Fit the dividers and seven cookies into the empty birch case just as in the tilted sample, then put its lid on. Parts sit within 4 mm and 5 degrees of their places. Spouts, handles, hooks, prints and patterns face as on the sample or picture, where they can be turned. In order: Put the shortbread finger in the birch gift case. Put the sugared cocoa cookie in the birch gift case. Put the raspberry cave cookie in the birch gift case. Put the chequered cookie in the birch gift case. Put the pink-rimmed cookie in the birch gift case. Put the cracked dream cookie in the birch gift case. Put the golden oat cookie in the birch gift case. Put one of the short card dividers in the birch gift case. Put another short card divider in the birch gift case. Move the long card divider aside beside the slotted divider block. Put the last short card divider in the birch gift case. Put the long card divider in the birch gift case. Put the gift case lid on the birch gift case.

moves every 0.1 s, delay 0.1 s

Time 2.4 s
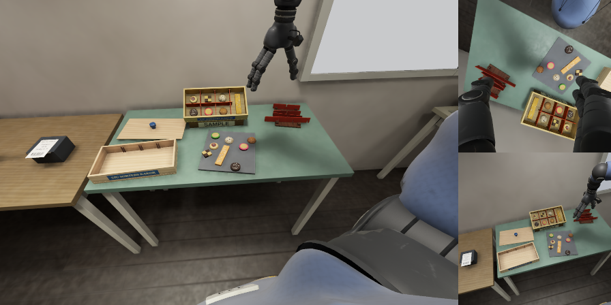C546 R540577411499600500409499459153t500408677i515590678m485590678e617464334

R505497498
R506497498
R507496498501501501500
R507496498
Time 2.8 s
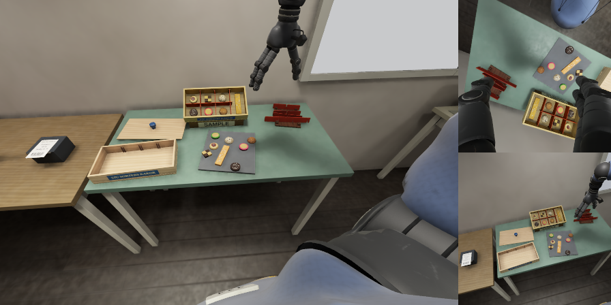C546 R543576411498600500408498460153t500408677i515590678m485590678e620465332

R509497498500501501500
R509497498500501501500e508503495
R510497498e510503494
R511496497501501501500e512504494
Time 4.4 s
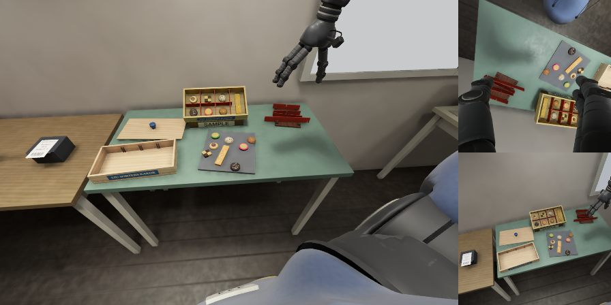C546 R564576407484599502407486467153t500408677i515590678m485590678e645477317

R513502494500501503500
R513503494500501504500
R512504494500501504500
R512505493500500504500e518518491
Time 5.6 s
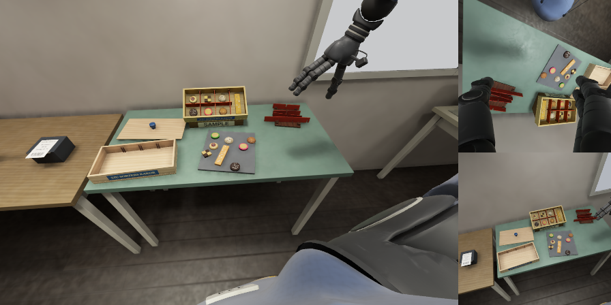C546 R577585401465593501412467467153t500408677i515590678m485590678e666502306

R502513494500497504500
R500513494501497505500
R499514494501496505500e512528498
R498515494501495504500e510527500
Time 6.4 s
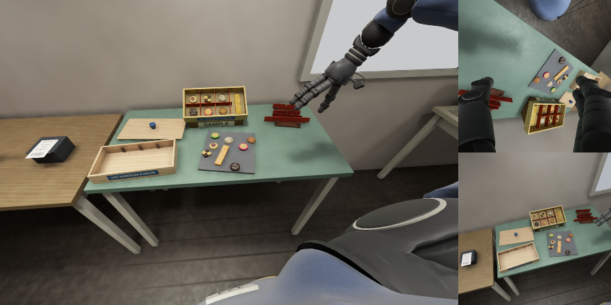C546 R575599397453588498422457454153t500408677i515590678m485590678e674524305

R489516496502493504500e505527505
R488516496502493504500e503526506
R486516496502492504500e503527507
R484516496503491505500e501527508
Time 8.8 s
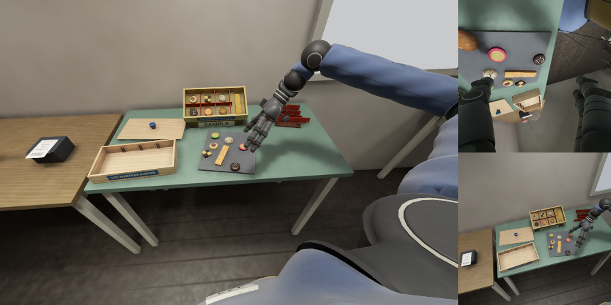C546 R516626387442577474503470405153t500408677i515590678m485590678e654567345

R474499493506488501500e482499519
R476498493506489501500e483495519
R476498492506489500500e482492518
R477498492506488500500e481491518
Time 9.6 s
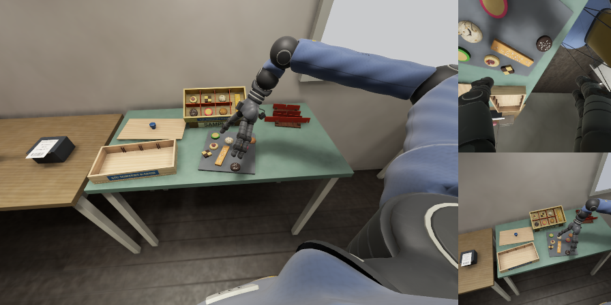C546 R498626382451582470536487407153t500408677i515590678m485590678e638561361

R483497493507489499500e482485514
R484496494506489499500e482484514
R487496495506489498500e481482513
R488497495506489498500e481482512
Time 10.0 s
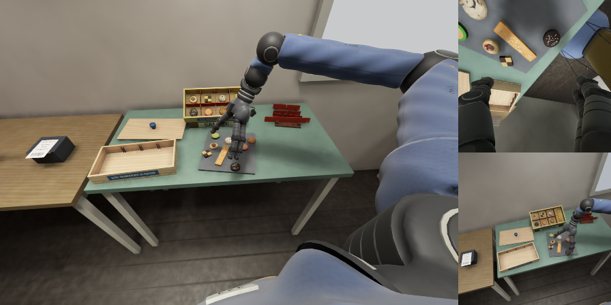C546 R492625380458585470550494414153t500408677i515590678m485590678e630553368

R489496495506490498500e485483511
R489495495506490498500e484481510
R490496496507491498500e484480508
R492497497507491498500e483483507
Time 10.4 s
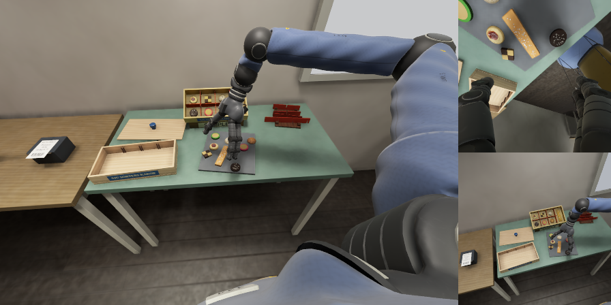C546 R488624379464589472562500422153t500408677i515590678m485590678e622545372

R494495498506491498500e484481506
R495496498506491497500e485479506
R495496499506491497500e486479505
R496495499505492497500e486480504
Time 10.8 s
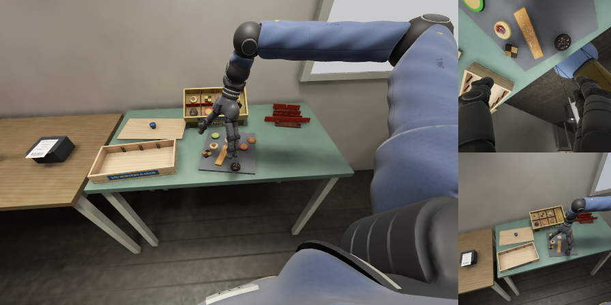C546 R486623379471593476572504431153t500408677i515590678m485590678e616536375

R497495500505492497500e488480503
R498494500506492497500e487479502
R498495500506493497500e487481502
R499495500505493497500e488481501
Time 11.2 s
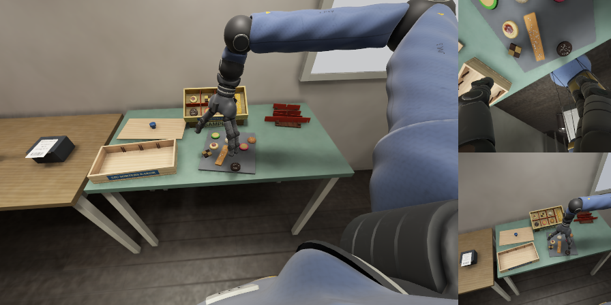C546 R485622379477595480579506440153t500408677i515590678m485590678e610527376

R500495501505493497500e489480500
R501494501505494497500e489481499
R501494502505494496500e489482500
R502495502504494496500e490484500
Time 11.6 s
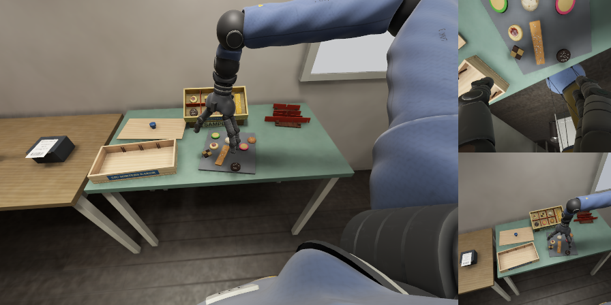C546 R486620381483597485585506448153t500408677i515590678m485590678e605518376

R501495502504495497500e491484499
R502494502504495497500e492484498
R503494502504495497500e492483497
R503494502504495497500e492485497
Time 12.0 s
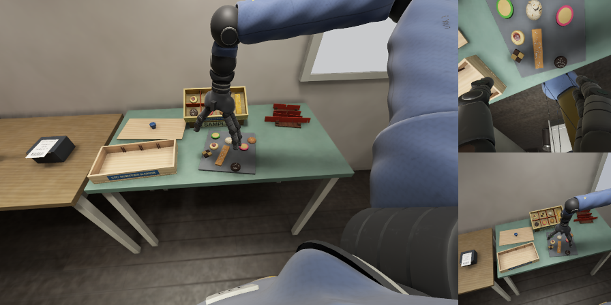C546 R487618382489599489589505455153t500408677i515590678m485590678e601511375

R503494502504496497500e492488498
R502494503503496497500e494488498
R502495503503496497500e494488498
R503495502503497498500e495487496
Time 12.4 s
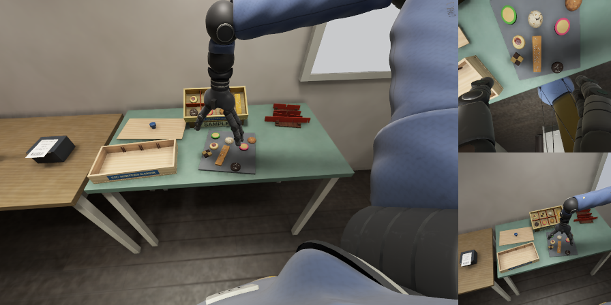C546 R488617384493600493592503461153t500408677i515590678m485590678e598505374

R503495501503497498500
R503495502503497498500
R502495502502497498500e495492498
R502495502502498498500e495490497
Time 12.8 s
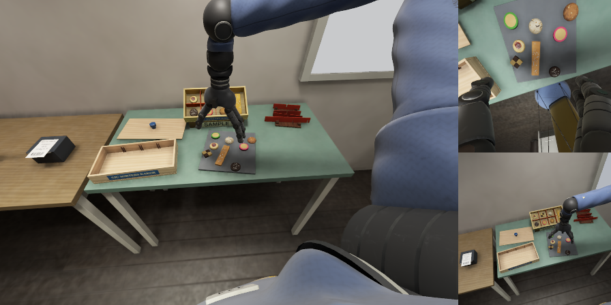C546 R490615385496600496594502465153t500408677i515590678m485590678e596500373

R502495501502498498500e496491497
R502496500502498498500
R502496500
R502497501501499499500
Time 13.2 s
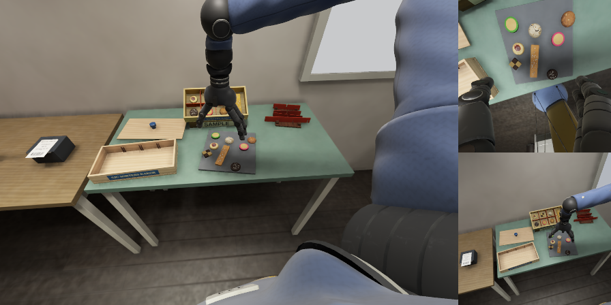C546 R491614386499600498594501467153t500408677i515590678m485590678e595497372

R501497501501499499500e498496499
R501497500501499499500
hold
R500498498501500499500
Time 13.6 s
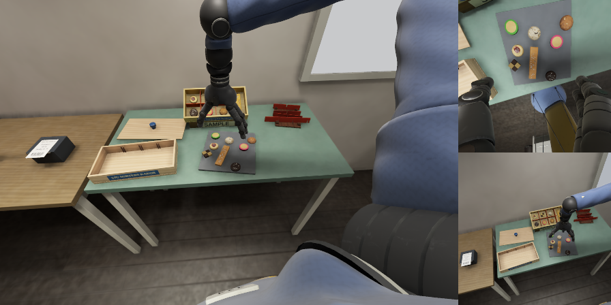C546 R492614387500600499595500468153t500408677i515590678m485590678e594495371

hold
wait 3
R499498498
R499497497
hold
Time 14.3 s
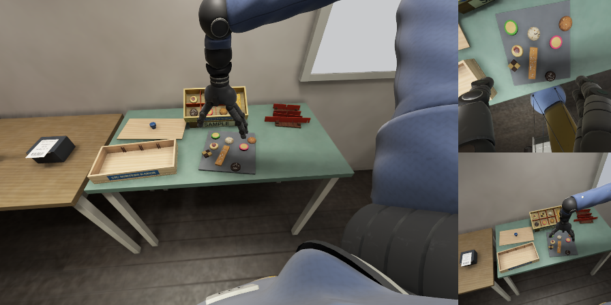C546 R492613387500600500595500468153t500408677i515590678m485590678e594495371

hold
hold
R500501500t500508500i500492500m500492500
R500504500t500512500i500488500m500488500
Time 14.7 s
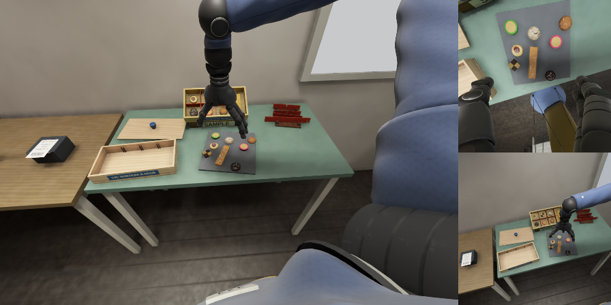C546 R492613387500600500595500468153t500410677i515589678m485589678e594495371

R499506501t500511500i500489500m500489500
R499508501t500509499i500490499m500490499
R499510502t500507500i500489500m500489500
R500512502t500506500i500489500m500489500
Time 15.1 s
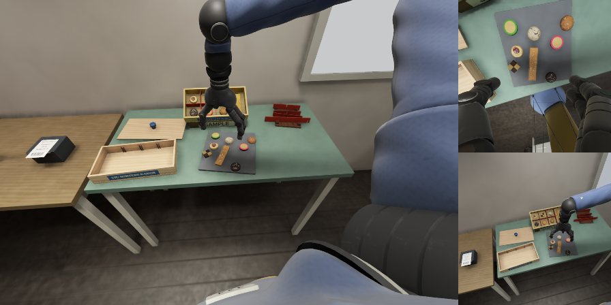C546 R492617388500600500595500468127t500424677i515573678m485573678e593497373

R500514502t500506500i500488500m500488500
R499515502t500507500i500489500m500489500e500510505
R499516503t500507500i500489500m500489500e499510505
R499517503t500508500i500489500m500489500e499510505
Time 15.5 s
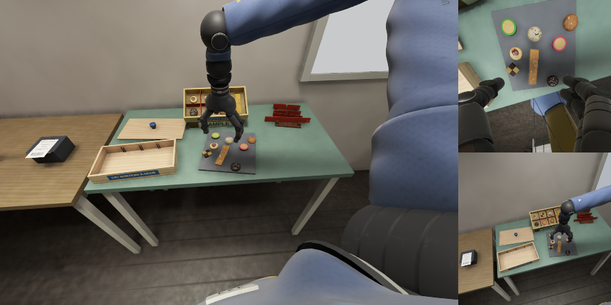C546 R491624389500600500595500468106t500431677i515560678m485560678e592500375

R500519502t500508500i500488500m500488500e499512506
R499518502t500509500i500488500m500488500e500512506
R499518502t500509500i500488500m500488500e500512506
R500518502t500509500i500488500m500488500e500513506
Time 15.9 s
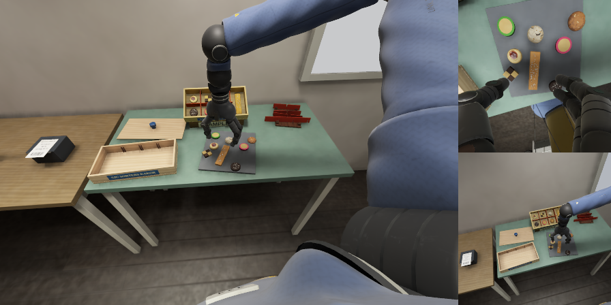C546 R491632391500600500595500468083t500441677i515546678m485546678e590504377

R500517502t500509500i500488500m500488500e500513506
R500516501t500509500i500488500m500488500e500511505
R499514501t500511500i500489500m500489500e500511505
R499512501t500512500i500494500m500494500e500509504
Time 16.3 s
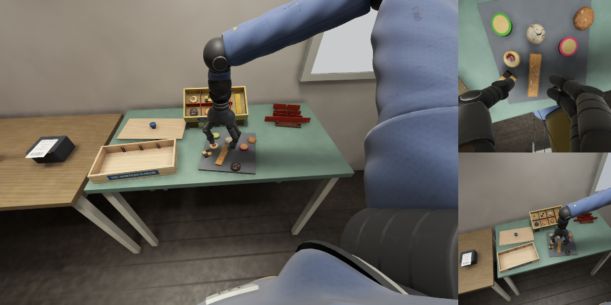C546 R492640392500600500595500468058t500452677i515532678m485532678e589509379

R499510501t500512500i500496500m500496500e501507503
R500508501t500513500
R500505501t500503499i500497499m500497499
R499503500t500510497i500491498m500491498
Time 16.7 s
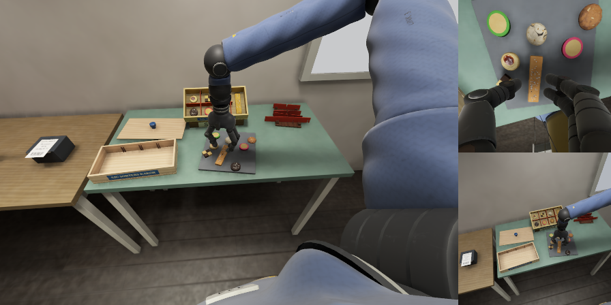C546 R492644393500600500595500468040t500466677i515529678m485529678e588511380

R499501499t500503499i500499499m500499499
R499500499500500501500t500511498i500494499m500494499
Rt500500501i500505501m500505501
Ri500504501m500504501
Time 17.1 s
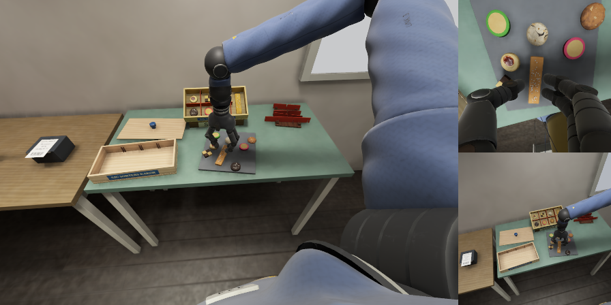C546 R492644393500600500595500468028t500473675i515524677m485524677e589511380

R500499498
R499504495e502513504
R498510492e504524507
R498515493e502524507
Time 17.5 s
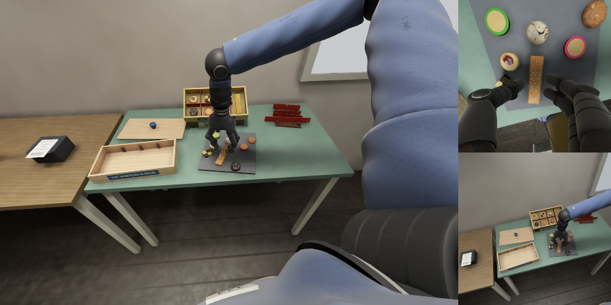C546 R491647392500600500595500468036t500470676i515528678m485528678e589516382

R499516495501500500500
R499514497
R500510497
R500504498
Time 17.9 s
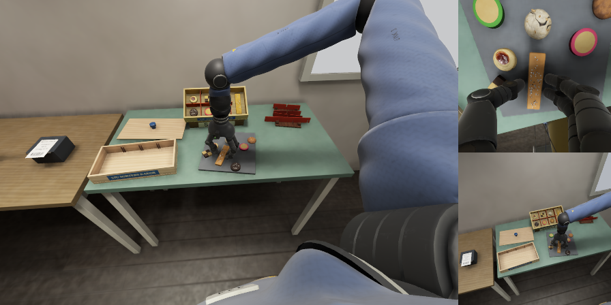C546 R491653391500600500595500468036t500470676i515528678m485528678e588521383

R500500499
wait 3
Rt500503500i500496500m500496500
Rt500504500i500495500
Rm500495500
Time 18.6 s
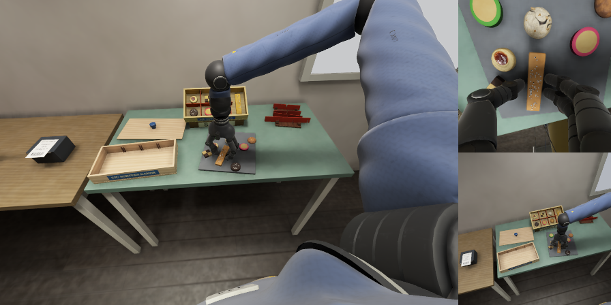C546 R491654391500600500595500468034t500471676i515527678m485527678e588521383

Rt500504500i500495500m500495500
Rt500504500i500495500m500495500
Rt500499500i500499500m500499500
Rt500502499i500498499m500498499
Rt500505498i500496498m500496498
Rt500508497i500495498m500495498
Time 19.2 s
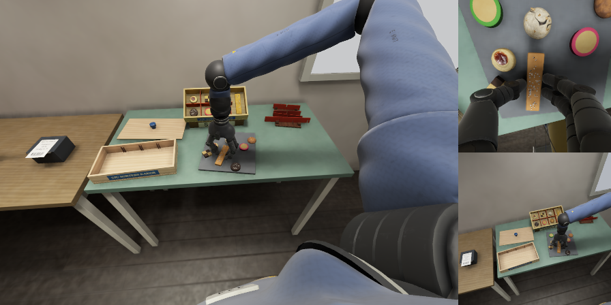C546 R491654391500600500595500468027t500474676i515523678m485523678e588521383

hold
Rt500507498
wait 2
R499491499
R499482499
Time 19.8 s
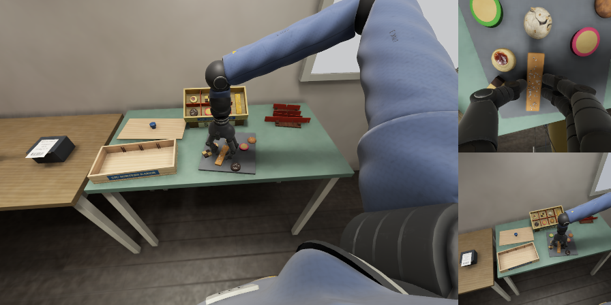C546 R491654391500600500595500468026t500474676i515523678m485523677e589521383

R496469498500498500500
R490461498500495499500e497480495
R475464497500493499500e480478499
R459474497500491500500e464481503
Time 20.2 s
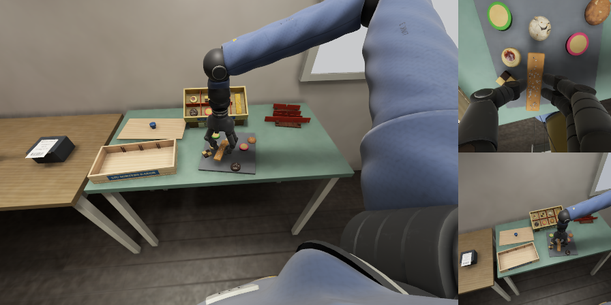C546 R488641391500600501596500472026t500475676i515523678m485523677e586513381

R449487496500491500500
R447496496500491500500
R446500495500491500500
R447500495500491500500e447500506
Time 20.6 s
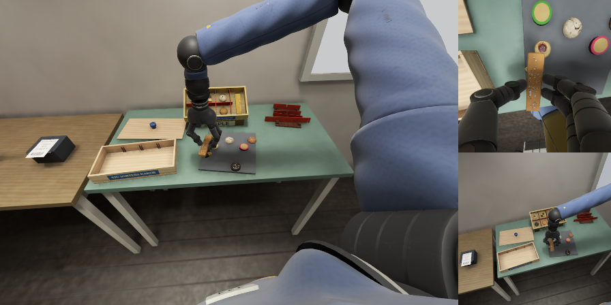C546 R468636390500600500599500485026t500475676i515523678m485523677e565510385

R447499494500491500500e448499503
R446498495500491500500e448500501
R446499495500491501500e449504500
R446500495501491501500e450504498
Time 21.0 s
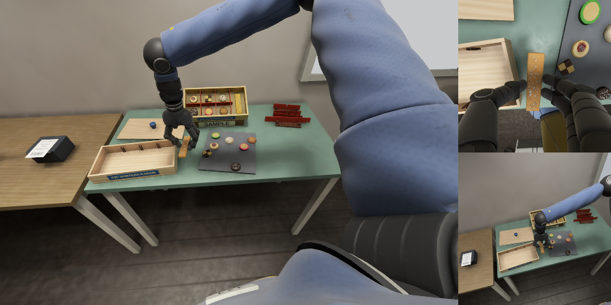C546 R445637388501600499600499499026t500475676i515523678m485523677e542509385

R449500495501491501500e452504496
R452499495500492501500e455504495
R463498496500494501500
R475499497501495500500
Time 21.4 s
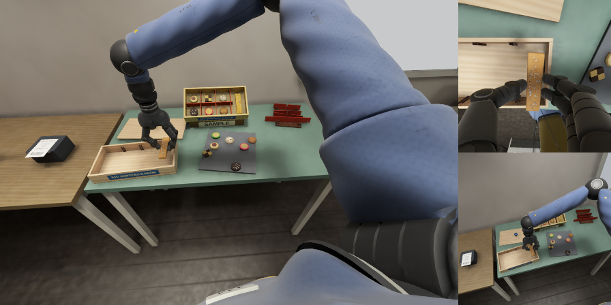C546 R425637387501600499599500511026t500475676i515523678m485523677e524509383

R488499498
hold
R499498498500500501500
hold
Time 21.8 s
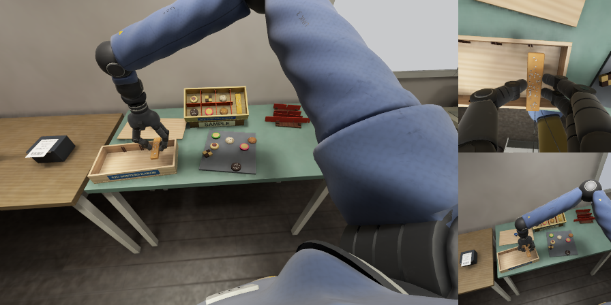C546 R421637387501600500599499514026t500475676i515523678m485523677e521509383

R500501499
R500510498
R500521497
R500530497
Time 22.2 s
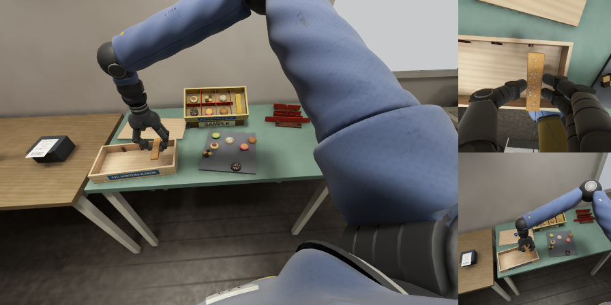C546 R420640386500600500599500514026t500475676i515523678m485523677e520512384

R500533498
R500528498500499501500
R500517499
R500507499
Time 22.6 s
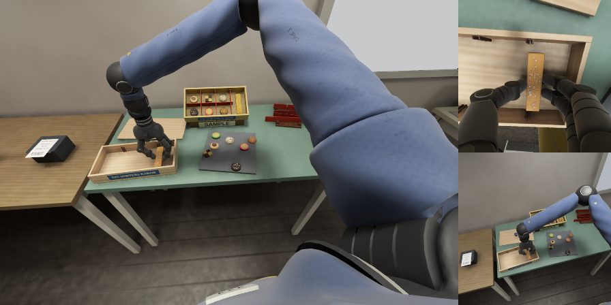C546 R420653386500600500599500515026t500475676i515523678m485523677e519520385

hold
hold
Rt500505499i500496499m500496499
R500497499t500502500i500499500m500499500
